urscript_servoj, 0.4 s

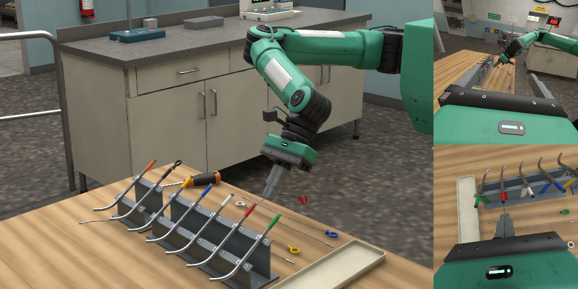R joints 98 21 -103 91 -119 66 74, 733 -34 953, 60 6 -80, 10 -100 0, 0. L joints 38 33 7 97 -69 87 -44, 602 291 1124, 21 -98 -7, -98 -20 -3, 110. Torso joints 576. Camera 1505 825 1492, -56 -75 -35, -80 60 -2
servoj([1.7028, 0.3750, -1.7902, 1.5840, -2.0835, 1.1440, 1.2846]) # right
rq_move(255) # right
servoj([0.6599, 0.5678, 0.1237, 1.6869, -1.1965, 1.5254, -0.7740]) # left
rq_move(0) # left
set_torso([0.576])

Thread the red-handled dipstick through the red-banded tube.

servoj([1.6994, 0.3032, -1.7647, 1.3697, -1.8408, 1.1796, 1.0610]) # right
rq_move(213) # right
servoj([0.6561, 0.5672, 0.1249, 1.6889, -1.1964, 1.5252, -0.7760]) # left
set_torso([0.578])
